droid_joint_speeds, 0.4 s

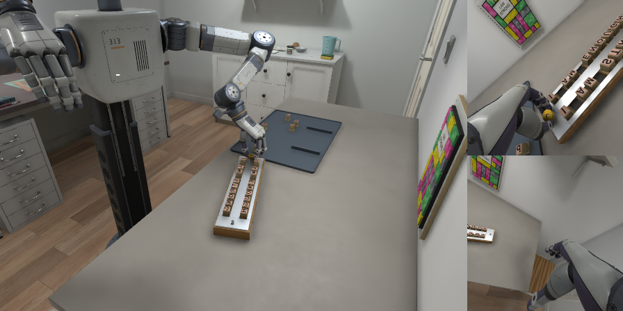R joints 98 74 -63 120 -97 93 -137, 470 -328 1261, 0 0 -100, 100 0 0, 96, tips 15 -12 123, 21 106 124, 4 106 125, -13 107 122, -28 104 102. L joints 78 54 -110 124 28 -76 104, 476 216 912, 0 0 -100, -96 -28 0, 17, tips 15 -30 124, 25 -61 125, 7 -63 125, -10 -43 56, -22 -41 51. Torso joints 772. Base. Camera 1046 -487 1434, -59 63 -50, 73 69 1

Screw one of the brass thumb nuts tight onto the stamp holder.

[0.00, 0.00, 0.00, -0.01, 0.00, 0.00, -0.01, 0.00, 0.000, 0.000, 0.000, 0.000, 0.000, 0.000, 0.000, 0.000, 0.000, 0.000, 0.000, 0.000, 0.000, 0.000, 0.000, -0.09, -0.16, 0.12, -0.06, 0.11, -0.39, 0.38, 0.77, -0.008, 0.083, 0.030, 0.009, -0.047, 0.015, 0.004, -0.044, 0.018, 0.000, 0.000, 0.000, 0.000, 0.000, 0.000, 0.000, 0.000, 0.000, 0.000]
